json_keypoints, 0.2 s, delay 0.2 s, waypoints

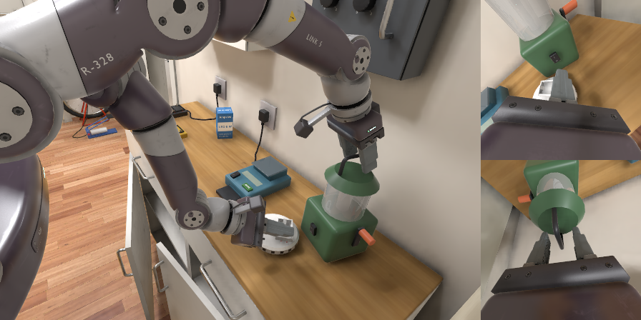R 706 -202 242, 45 -8 -89, 16 99 0, 45. L 571 -173 68, 85 -30 -43, -52 -67 -54, 0. Camera 258 -478 534, 43 71 -55, 87 -50 4
{"right": {"points": [651.4, -193.2, 349.1, 700.2, -234.4, 242.5, 710.9, -170.3, 242.4]}, "left": {"points": [469.3, -136.1, 120.4, 565.9, -179.3, 62.9, 576.2, -165.9, 73.7]}}

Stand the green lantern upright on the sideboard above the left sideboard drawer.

{"right": {"points": [652.0, -193.7, 348.0, 704.4, -215.1, 241.4, 708.5, -190.5, 241.4]}, "left": {"points": [469.6, -135.9, 120.7, 566.2, -179.2, 63.3, 576.5, -165.9, 74.0]}}
